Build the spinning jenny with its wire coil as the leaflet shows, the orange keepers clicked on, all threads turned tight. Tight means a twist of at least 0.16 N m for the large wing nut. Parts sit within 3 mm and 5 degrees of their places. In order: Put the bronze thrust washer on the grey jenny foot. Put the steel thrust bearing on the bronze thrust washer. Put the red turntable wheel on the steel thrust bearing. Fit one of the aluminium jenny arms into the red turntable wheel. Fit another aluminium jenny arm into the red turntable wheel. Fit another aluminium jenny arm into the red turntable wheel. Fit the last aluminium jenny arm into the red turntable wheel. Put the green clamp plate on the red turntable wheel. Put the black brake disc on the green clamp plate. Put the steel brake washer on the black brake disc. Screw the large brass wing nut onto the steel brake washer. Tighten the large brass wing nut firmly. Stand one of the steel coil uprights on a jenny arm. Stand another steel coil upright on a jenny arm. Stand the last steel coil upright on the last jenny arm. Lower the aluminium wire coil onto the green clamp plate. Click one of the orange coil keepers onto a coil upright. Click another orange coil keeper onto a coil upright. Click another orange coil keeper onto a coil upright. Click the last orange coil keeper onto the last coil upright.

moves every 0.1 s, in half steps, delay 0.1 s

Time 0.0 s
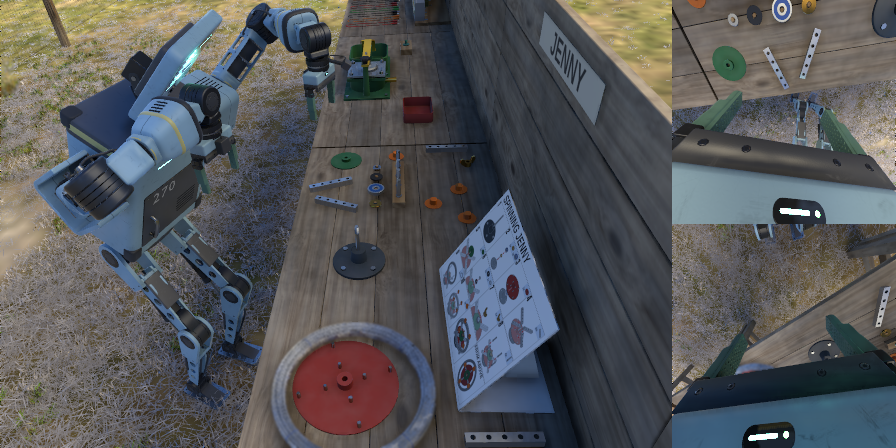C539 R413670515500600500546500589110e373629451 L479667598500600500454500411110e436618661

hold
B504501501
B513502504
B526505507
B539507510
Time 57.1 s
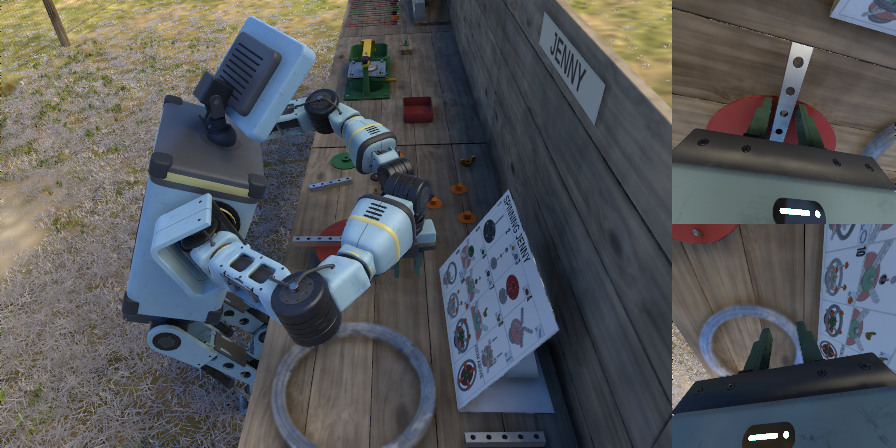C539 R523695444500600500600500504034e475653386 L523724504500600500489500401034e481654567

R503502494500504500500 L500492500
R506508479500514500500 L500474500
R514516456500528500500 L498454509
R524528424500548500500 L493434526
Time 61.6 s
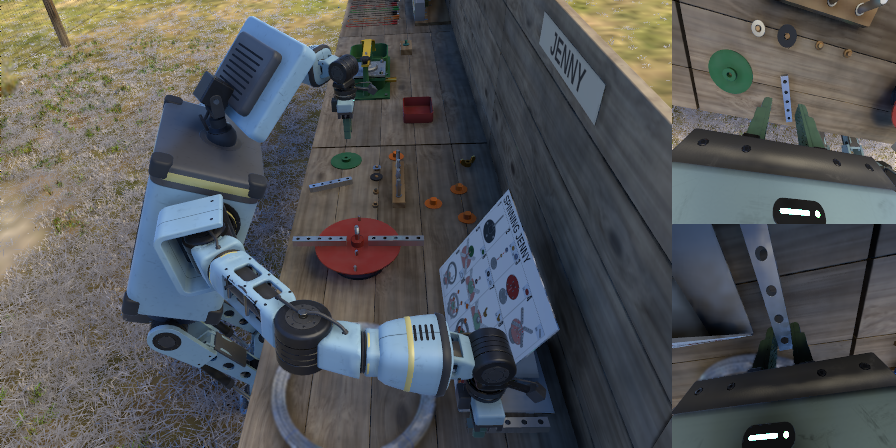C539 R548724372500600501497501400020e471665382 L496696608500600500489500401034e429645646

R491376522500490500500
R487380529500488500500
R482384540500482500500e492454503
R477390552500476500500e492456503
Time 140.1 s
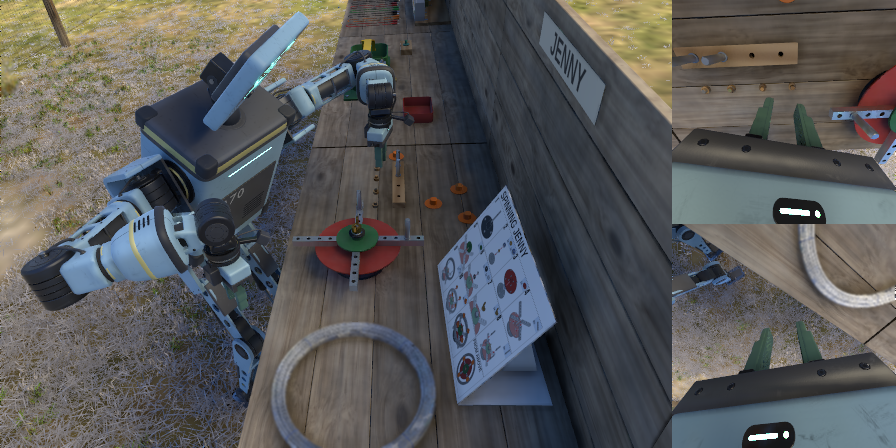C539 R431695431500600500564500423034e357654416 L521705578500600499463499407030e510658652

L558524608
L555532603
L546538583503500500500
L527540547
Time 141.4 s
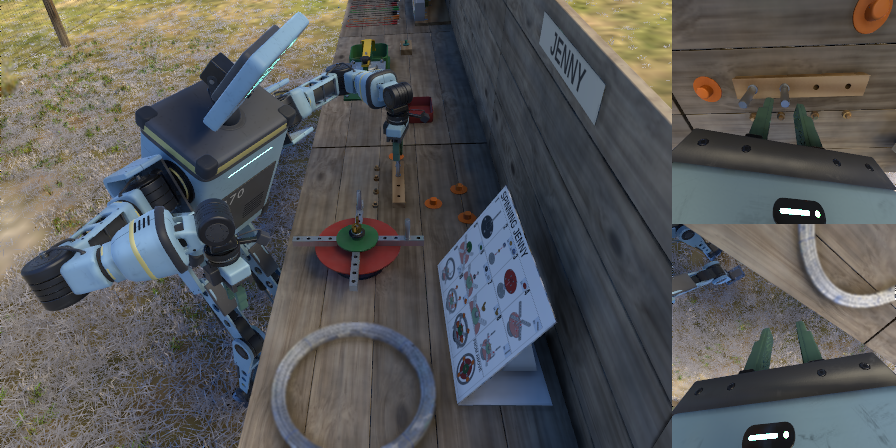C539 R431695431500600500564500423034e357654416 L536719604500600500464500407030e493673668

L501532499
L500530500
L499522501
hold
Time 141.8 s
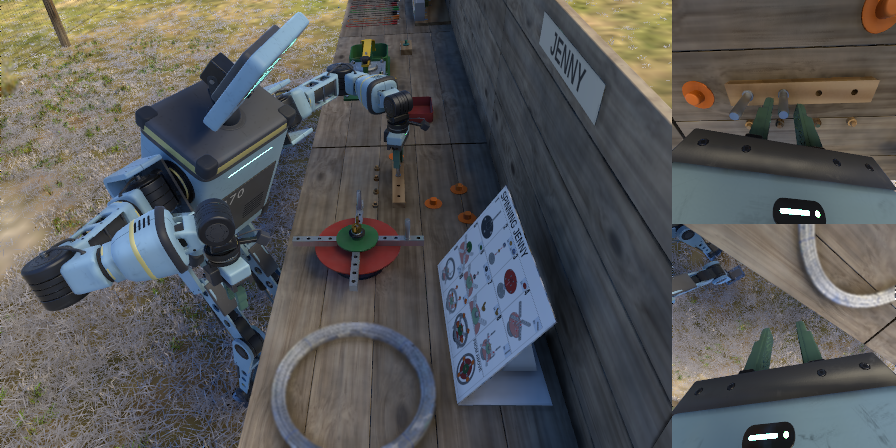C539 R431695431500600500564500423034e357654416 L536726604500600500464500407030e493672668

L500502500
hold
hold
L500500500500500500470
hold
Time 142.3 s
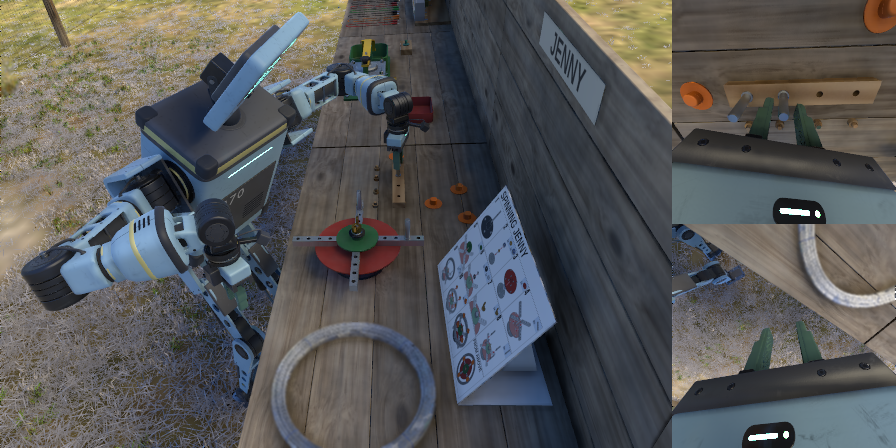C539 R431695431500600500564500423034e357654416 L536726604500600500464500407030e493673668

hold
hold
L500494500
L500476500
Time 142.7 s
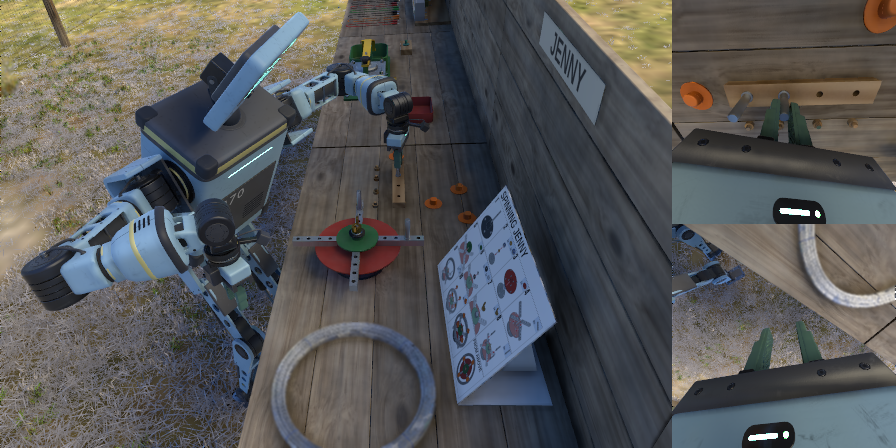C539 R431695431500600500564500423034e357654416 L536726604500600500464500407013e493673668

L498454493
L494434480
L487428458
L476442423
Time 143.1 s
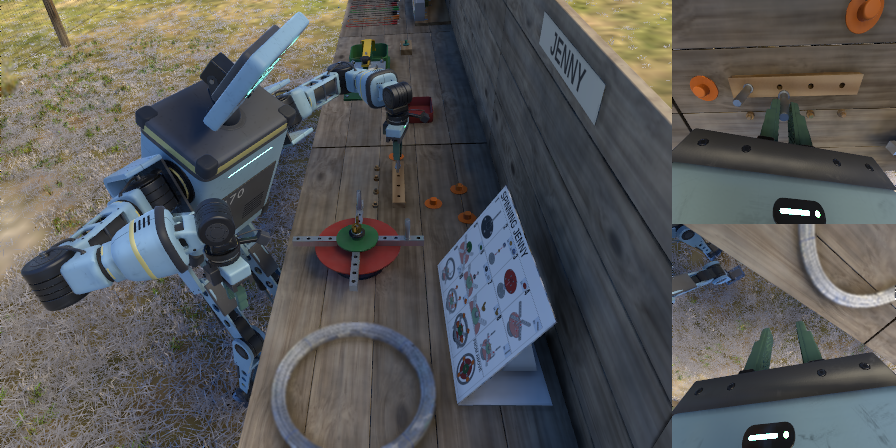C539 R431695431500600500564500423034e357654416 L535715601500600500464500407013e494671667

L468460397
Re499500501 L464468385e569442431
L463470387e565438424
L463468387e560436414
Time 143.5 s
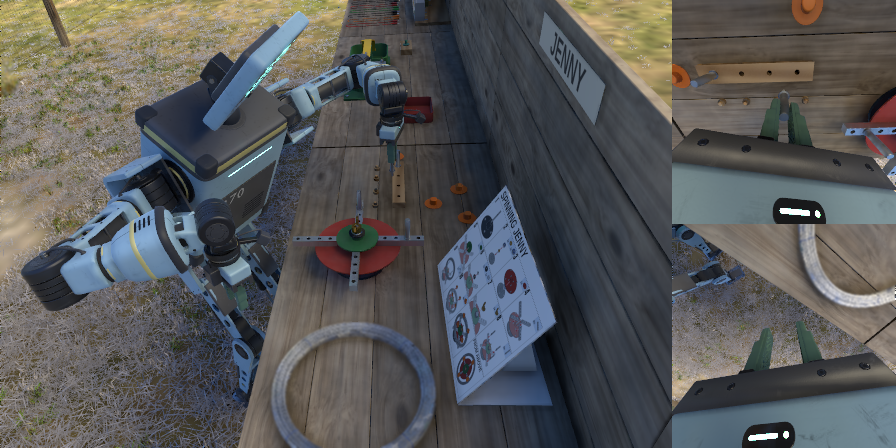C539 R431695431500600500563500423034e357654416 L528706579500600500464500407013e507662656

L463468387e554436403
L464466385
L463468384
L464470385
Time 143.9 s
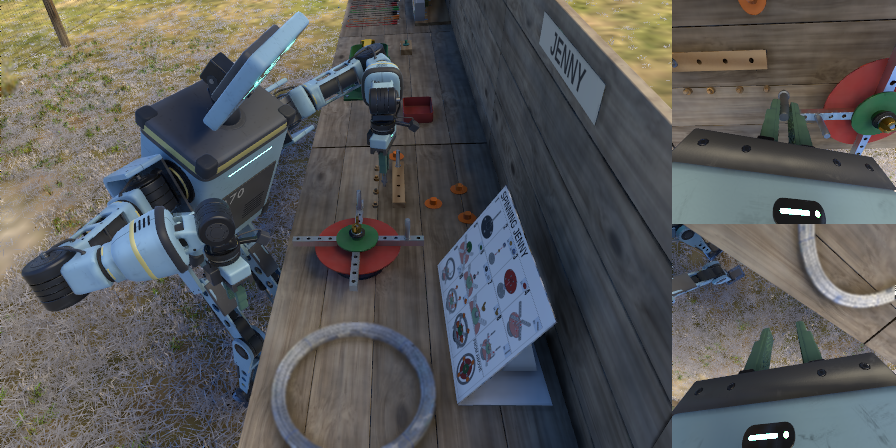C539 R431695431500600500564500423034e357654416 L520699554500600501464501407013e519648635

L466470387e518452386
L464468385e508454385
L463466387e500462385
L464468388e491468386
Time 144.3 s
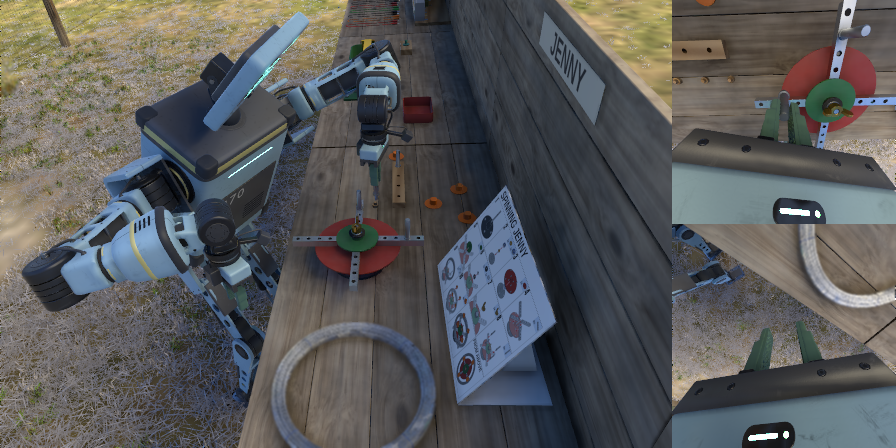C539 R431695431500600500564500423034e357654415 L512692529500600500464500407013e524637609

L464470388e483472386
L463470387e476478388
L463470387e469484389
L464472385e460490390
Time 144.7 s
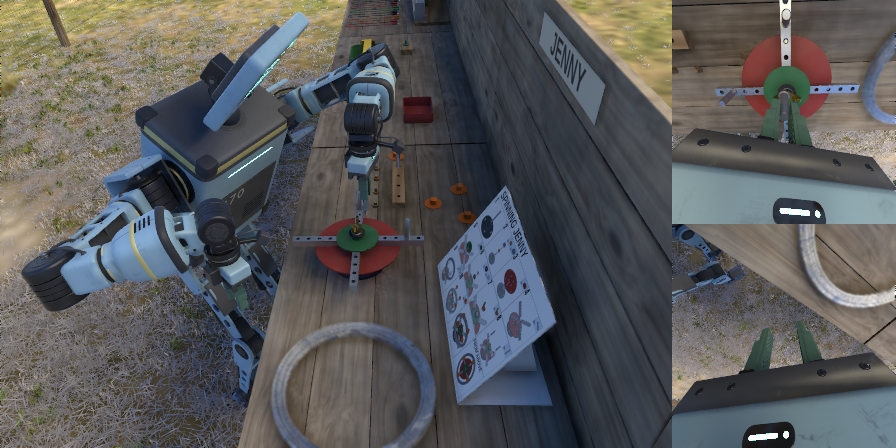C539 R431695431500600500563500423034e357654416 L503686504500600500464500407013e520631583

L466486390e455498393
L466514395499500501500e455512398
L472542409
L482574437
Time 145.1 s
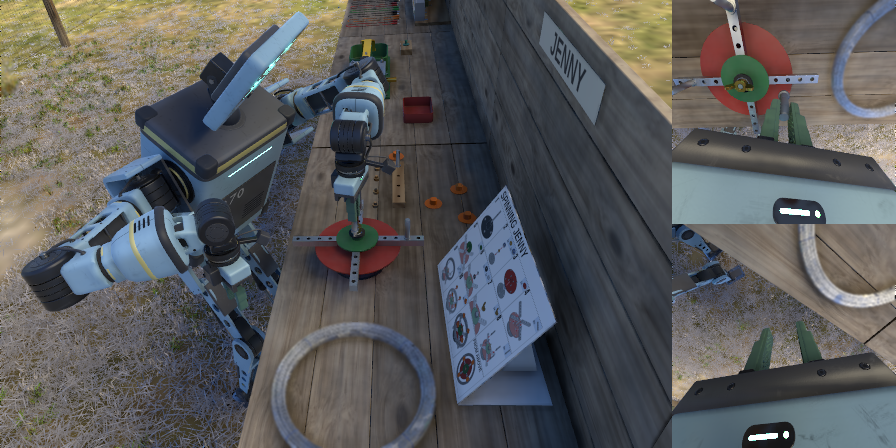C539 R431695431500600500564500423034e357654416 L495685481499600500464500407013e511631559

L491584462
L499570486
L503542497
L501518501
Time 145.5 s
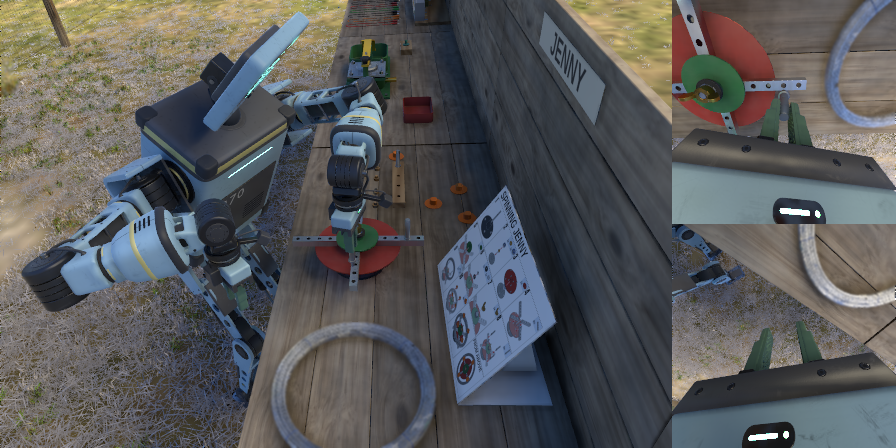C539 R431695431500600500564500423034e357654416 L493701473499600500464500407013e508640549

hold
hold
L503508500e497496497
L506516500
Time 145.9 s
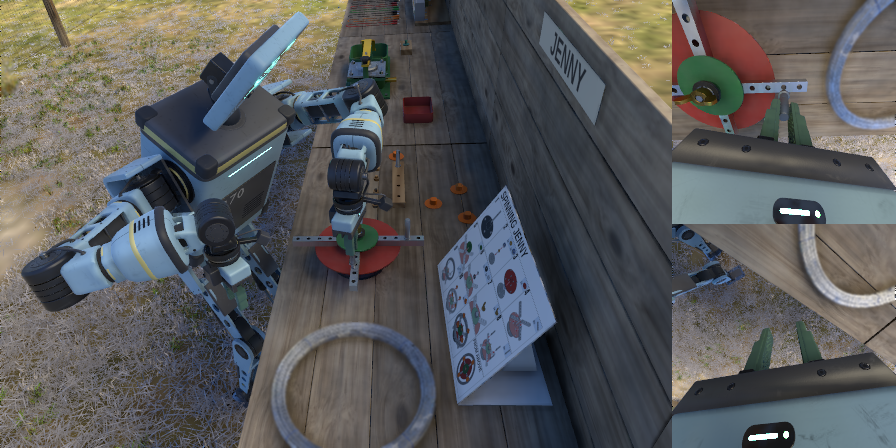C539 R431695431500600500564500423034e357654416 L493702473500600500464500407013e509641549

L503520500
L500522500
L500522500
L500520500
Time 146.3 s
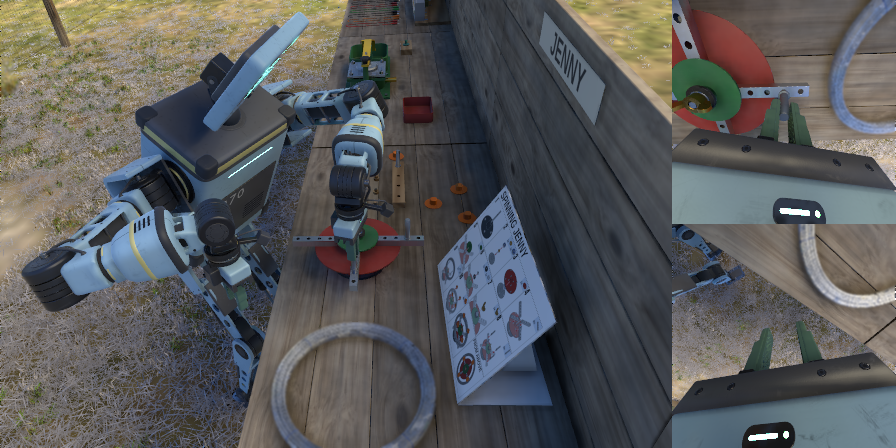C539 R431695431500600500564500423034e357654415 L494707473500600500464500407013e509642549

L500518500
L500516500
hold
hold
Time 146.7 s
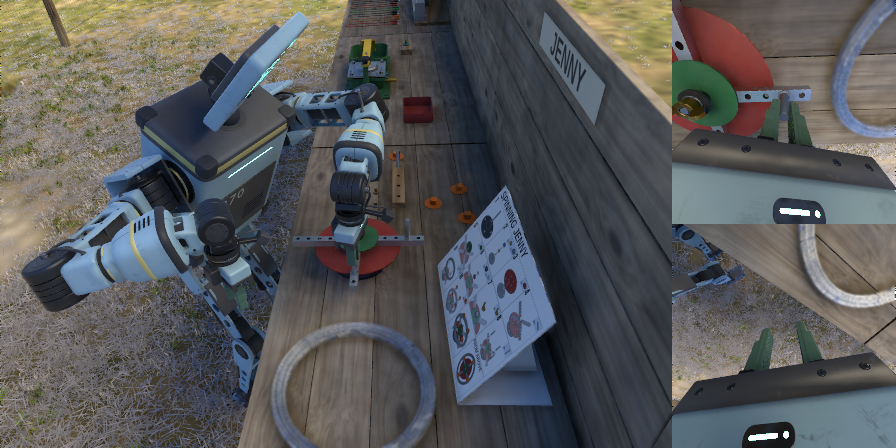C539 R431695431500600500564500423034e357654415 L494711473500600500464500407013e510644549

L500504500
L500504500500500500517
hold
hold
hold
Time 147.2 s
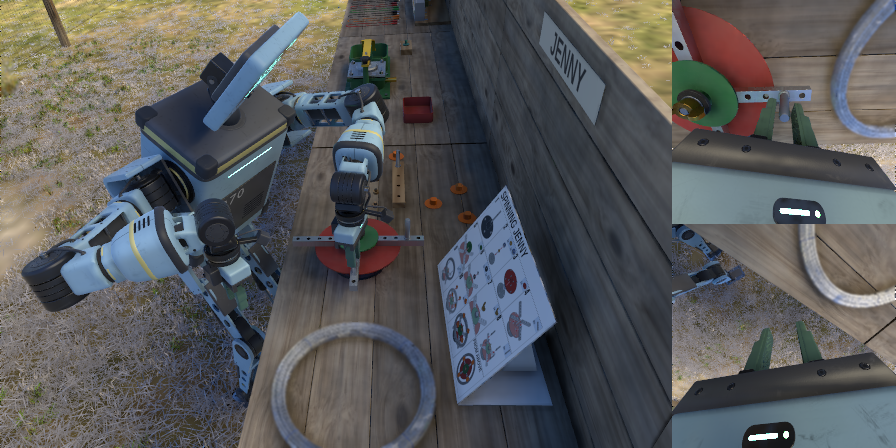C539 R431695431500600500564500423034e357654415 L494711473500600500464500407029e510645548

L500496500
L500480500
L501460501
L505440518500502500500
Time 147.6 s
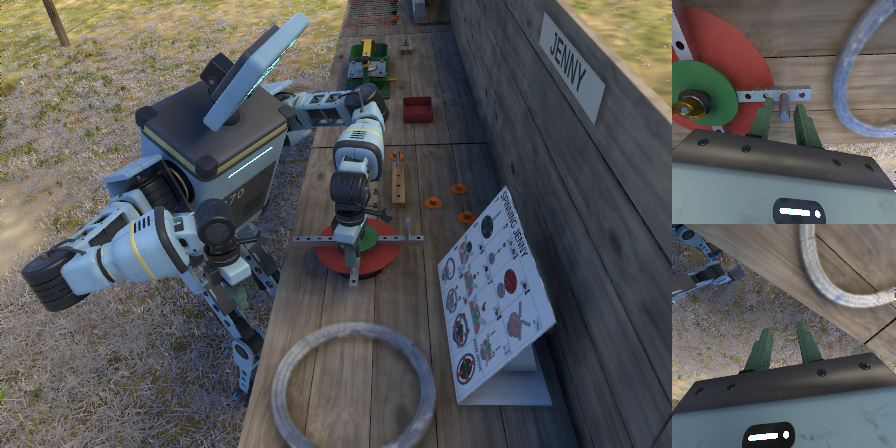C539 R431695431500600500564500423034e357654415 L494709473500600500464500407030e510644549

L513432542e513458542
L523458576500504500500e531462572
L531492605500506500500e548480599
L536508617500506500500e550494608
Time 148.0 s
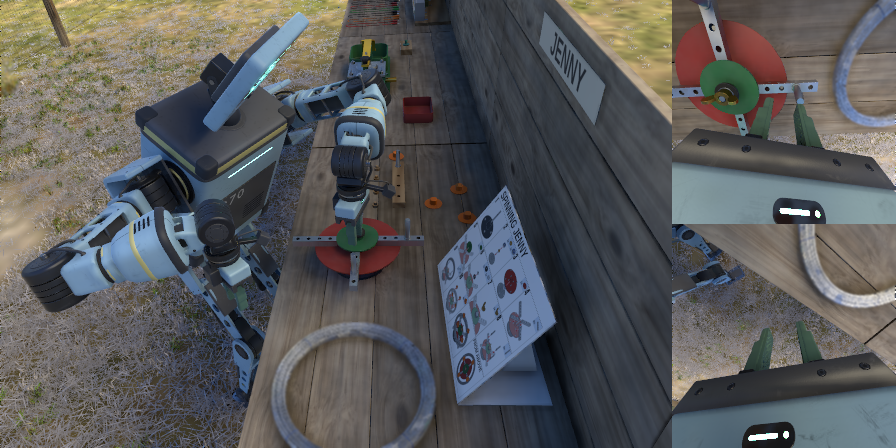C539 R431695431500600500564500423034e357654415 L497698482500600500463500407030e513636558

L536512617501506501500e543502613
L534512616501506501500e534506613
L533514618503506500500e526510616
L535512619501506499500e518514620
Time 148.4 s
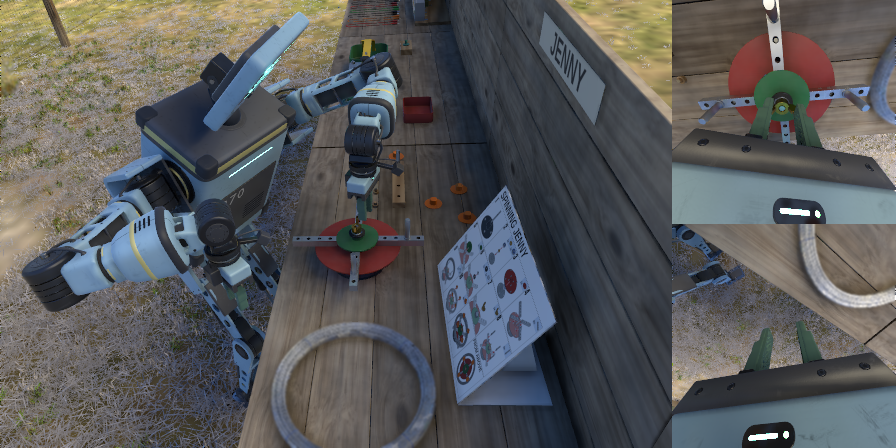C539 R431695431500600500564500423034e357654416 L505700508500600499458499409030e523636583

L536512620501506499500e508518621
L536512617501506501500e499524622
L536512617501506501500e491534625
L536512617501506499500e479534623
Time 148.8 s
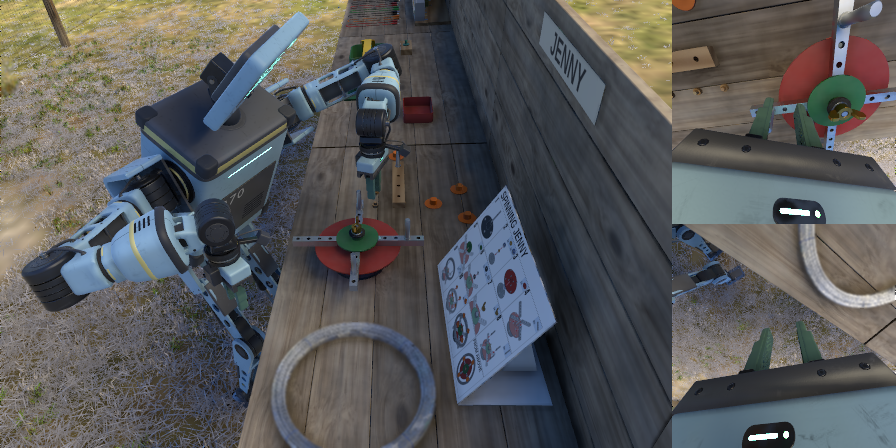C539 R431695431500600500564500423034e357654415 L512702534500600499454499411030e525640610

L534512616501506499500
L535510619
L535512619503504500500
L536512617503506500500
